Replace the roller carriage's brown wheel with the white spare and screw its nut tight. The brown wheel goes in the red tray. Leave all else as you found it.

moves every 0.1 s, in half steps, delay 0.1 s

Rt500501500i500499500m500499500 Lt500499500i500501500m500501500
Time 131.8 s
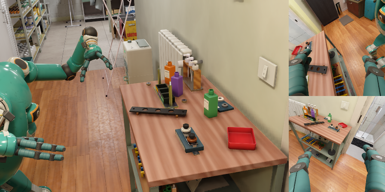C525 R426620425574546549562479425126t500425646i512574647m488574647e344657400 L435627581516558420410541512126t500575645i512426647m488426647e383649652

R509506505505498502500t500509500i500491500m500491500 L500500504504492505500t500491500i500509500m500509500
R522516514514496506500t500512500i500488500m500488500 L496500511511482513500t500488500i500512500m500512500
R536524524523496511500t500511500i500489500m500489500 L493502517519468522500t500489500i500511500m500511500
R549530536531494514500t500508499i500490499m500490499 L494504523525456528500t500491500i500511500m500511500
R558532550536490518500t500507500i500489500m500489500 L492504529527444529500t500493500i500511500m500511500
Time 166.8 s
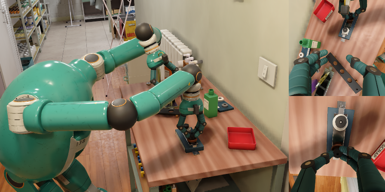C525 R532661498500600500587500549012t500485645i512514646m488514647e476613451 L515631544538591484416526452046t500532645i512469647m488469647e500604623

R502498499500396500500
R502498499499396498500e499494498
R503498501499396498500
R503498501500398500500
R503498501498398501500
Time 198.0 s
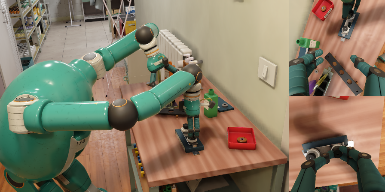C525 R533662499500600500484500401012t500485645i512514646m488514646e476614452 L516634544537592485416526452069t500544646i512457646m488457647e496596626

R502500499500570500500t500514494i500489496m500489496
R502500499500540500500t500505498i500496499m500496499
R500500500500514500500t500499500i500501500m500501500
R500500500t500498500i500502500m500502500
Rt500497500i500503500m500503500
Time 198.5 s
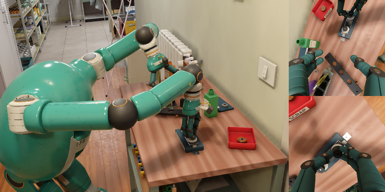C525 R533661499500600500444500417015t500483645i512515647m488516647e476613452 L515634544537592485416526452069t500544646i512457646m488457647e496596626

Rt500496500i500504500m500504500
Rt500494500i500507500m500506500
Rt500496500
Ri500503500
R500500500500496500500m500501500
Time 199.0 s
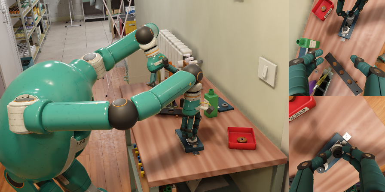C525 R533662499500600500444500417028t500477645i512522647m488522647e476613452 L516634544537592485416526452069t500544646i512457646m488457647e496596626

R500500500500472500500
R500498500500446500500
R498498501500420500500
R498500501500400500500
R497500499500390500500e502494499
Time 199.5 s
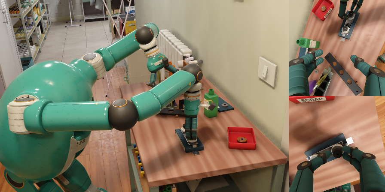C525 R533661499500600500498500400028t500477645i512522647m488522647e476614452 L516634544537592485416526452069t500544646i512457646m488457647e496596626

R497500499500388500500
R499498498500390500500
R500500500500392500500
R500500500500390500500e500496500
R499500498500388500500
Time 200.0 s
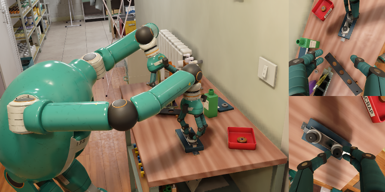C525 R532661499500600501586500448028t500477645i512522647m488522647e476613451 L516634544537592485416526452069t500544646i512457646m488457647e496596626

R499500498500390500500
R500502500498390501500
R500500500498390501500
R499500498500390500500e502494499
R501500497500390500500
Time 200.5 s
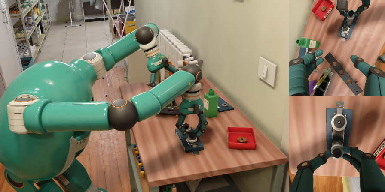C525 R532661498500600500588500548028t500477645i512522647m488522647e476613451 L516634544537592485416526452069t500544646i512457646m488457647e496596626

R502498499500390500500
R501500502500390500500
R502502499500390500500
R502500499500390500500e500494500
R502500499500390500500
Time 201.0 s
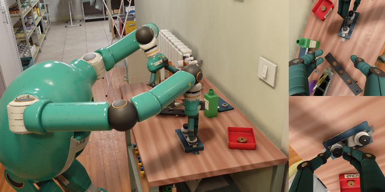C525 R533661498500600501503499600028t500477645i512522647m488522647e476613451 L516634544537592485416526452069t500544646i512457646m488457647e496596626

R502498499500390500500
R501500502500390500500
R501500502499390498500
R500500500497390499500e502494504
R500500500498390501500
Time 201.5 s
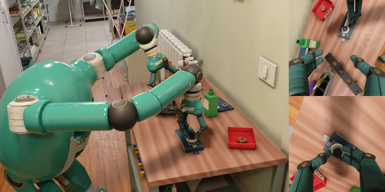C525 R533661498500600500415500553028t500477645i512522647m488522647e476613451 L516634544537592485416526452069t500544646i512457646m488457647e496596626

R501500502500390500500
R501502502500390500500
R500500500500392500500t500504500i500496500m500495500e500494500
R500500500500410500500t500505500i500495500m500494500
R500498500500430500500i500495500m500494500
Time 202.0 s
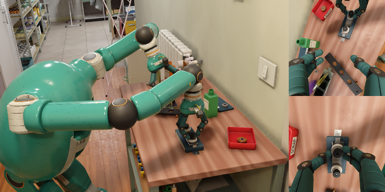C525 R533661498500600500409500459023t500480645i512520647m488519647e476612452 L516634544537591485416526452069t500544646i512457646m488457647e496596626

R499500503500460500500t500505500i500495500m500494500
Rt500500501i500495500m500494500
R500500500t500499500i500498500m500499499
Rt500507497i500495498m500494497
R501502502500504500500t500515493i500490496m500489495
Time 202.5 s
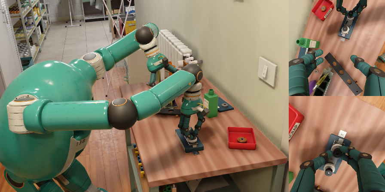C525 R533661498500600500418500443017t500481646i512516647m488516647e476612452 L515634544537592485416526452069t500544646i512457646m488457647e496596626

R501500502500528500500t500521491i500486494m500485494
R500500500500556500500t500519492m500485494
R500500500500582500500
R499498498500600500500e500496500
R499500498500608500500i500486494
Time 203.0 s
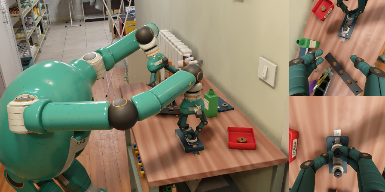C525 R533661498500600500400500499013t500484645i512515646m488514646e476613452 L516634544537592485416526452069t500544646i512457646m488457647e496596626

R500500500500610500500t500517492
R500498500502610499500e502498499
R500500500502610499500
R500500500500610500500
R500498500500610500500
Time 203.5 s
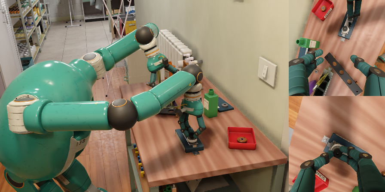C525 R533661498500600500448500585013t500484645i512515646m488514646e476613451 L515634544537592485416526452069t500544646i512457646m488457647e496596626

R500500500500610500500e499496498
R500500500500612500500
R501498502500610500500
R501500502500610500500
R501500502500610500500e497496499
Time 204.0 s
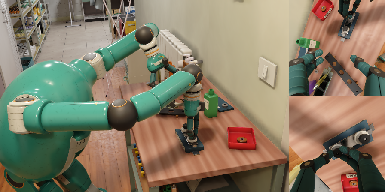C525 R532661498499600500548500588013t500484645i512515646m488514646e476613451 L515634544537592485416526452069t500544646i512457646m488457647e496596626

R501500502500610500500
R501500502499612498500
R501500502501610497500
R501500502502610499500e498498496
R501500502500610500500
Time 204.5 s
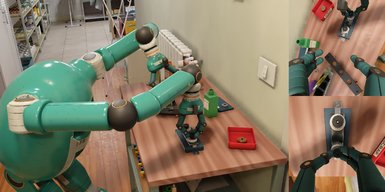C525 R532661498500600500600500503013t500484645i512514646m488514646e476613451 L515634544537592485416526452069t500544646i512457646m488457647e496596626

R503500501500612500500
R503500501502612499500
R503500501502610499500e500498500
R503500501500610500500
R503500501500612500500
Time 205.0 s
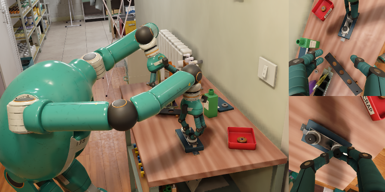C525 R532662499500600500553500415013t500484645i512514646m488514646e476613451 L515634544537591485416526452069t500544646i512457646m488457647e496596626

R502500499500612500500
R502500499500610500500e500496500
R502500499500606500500
R502500499500592500500
R502500499500570500500t500513494i500490496m500490496
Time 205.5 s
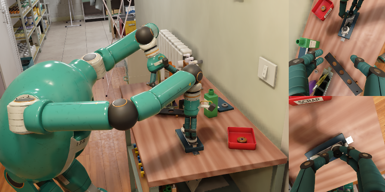C525 R533662499500600500459500409013t500484645i512514646m488514646e476613452 L515634544537592485416526452069t500544646i512457646m488457647e496596626

R502500499500538500500t500505498i500497499m500496499
R500500500500512500500t500499500i500501500m500501500
Rt500498500i500502500m500502500
R500500500500500500500t500497500i500503500m500503500
Rt500496500i500503500m500504500
Ri500503500
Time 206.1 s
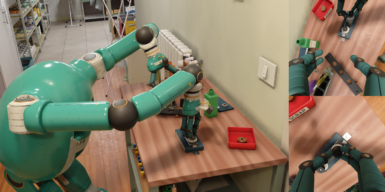C525 R533662499500600500443500418022t500480645i512519646m488518647e476614452 L516634544537592485416526452069t500544646i512457646m488457647e496596626

Rt500498500m500504500
R500500500500496500500t500499500i500502500
R500500500500474500500t500499500i500502500
R500500500500446500500
R498500501500422500500e499494498
R498500501500406500500
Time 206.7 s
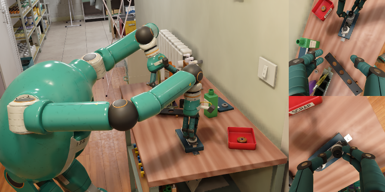C525 R533662499500600500469500405027t500478645i512521646m488522647e476613452 L516634544537592485416526452069t500544646i512457646m488457647e496596626

R500498500500400500500
R500500500500398500500
R499500498500398500500
R497500499500398500500e498496496
R497500499500398500500
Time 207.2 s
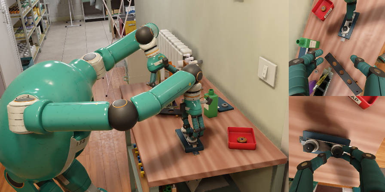C525 R533661499500600500560500420027t500478645i512522646m488522647e476613451 L516634544537592485416526452069t500544646i512457646m488457647e496596626

R499500498500398500500
R499502498500398500500
R500500500500398500500
R500500500500398500500e500494500
R500500500500398500500
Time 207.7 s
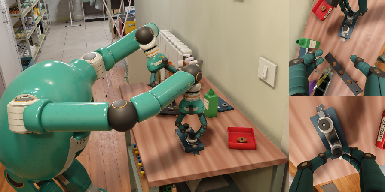C525 R532661498500600501600500503027t500478645i512522646m488522647e476613451 L516634544537592485416526452069t500544646i512457646m488457647e496596626

R501500497499398498500
R502500499500398500500
R502500499498398501500
R500500500498396501500e497494499
R500500500500398500500
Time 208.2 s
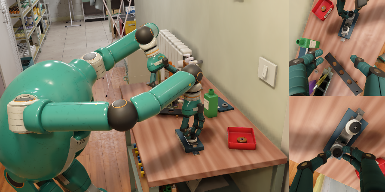C525 R533661498500600500554500584027t500478645i512522646m488522647e476613451 L516634544537592485416526452069t500544646i512457646m488457647e496596626

R502500499500398500500
R502500499500398500500
R502500499500398500500
R503500501500398500500e497494499
R501500502500396500500
